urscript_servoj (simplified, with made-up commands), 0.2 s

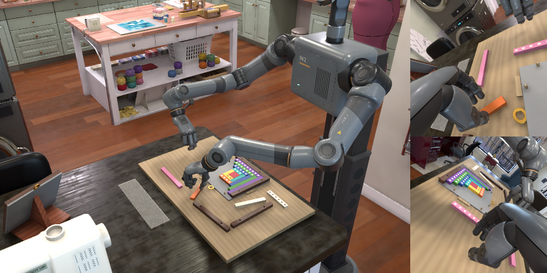R joints 18 44 -11 88 85 -89 -76, 522 -299 74, 0 4 -100, -1 100 4, 23, tips 16 27 124, 25 67 124, 6 67 124, -13 40 67. L joints 45 23 -57 80 48 -47 4, 617 -48 59, 2 -3 -100, -60 80 -4, 24, tips 17 -27 124, 25 -67 125, 6 -67 125, -13 -40 66. Torso joints 844. Base. Camera 1130 1016 997, -40 -76 -52, -88 48 -2
right: servoj([0.3199, 0.7689, -0.1882, 1.5385, 1.4768, -1.5591, -1.3259])
right: rq_move(193)
right: set_thumb([0.016, 0.027, 0.124])
right: set_index([0.025, 0.067, 0.124])
right: set_middle([0.006, 0.067, 0.124])
right: set_ring([-0.013, 0.040, 0.067])
left: servoj([0.7880, 0.4087, -1.0013, 1.3930, 0.8390, -0.8285, 0.0674])
left: rq_move(192)
left: set_thumb([0.017, -0.027, 0.124])
left: set_index([0.025, -0.067, 0.125])
left: set_middle([0.006, -0.067, 0.125])
left: set_ring([-0.013, -0.040, 0.066])
set_torso([0.844])
set_base([0.000, 0.000, 0.0000])

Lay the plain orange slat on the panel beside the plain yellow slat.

right: servoj([0.3203, 0.7685, -0.1892, 1.5383, 1.4755, -1.5587, -1.3237])
right: rq_move(194)
left: servoj([0.7792, 0.3955, -1.0094, 1.3593, 0.8385, -0.8016, 0.0500])
left: rq_move(191)
left: set_thumb([0.017, -0.026, 0.124])
left: set_index([0.025, -0.068, 0.125])
set_base([0.000, 0.000, -0.0004])
